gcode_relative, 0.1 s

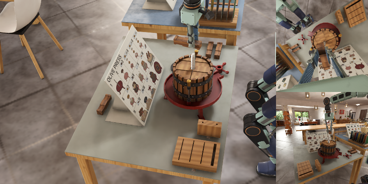R 454 296 361, -2 -11 -99, 22 97 -11, 27. Base. Camera 270 1527 1274, 25 -68 -69, -96 -26 -9

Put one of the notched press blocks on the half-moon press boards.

G91 G1 X-7.1 Y12.4 Z-14.6 A-0.4 B-0.4 C3.2 S0.2
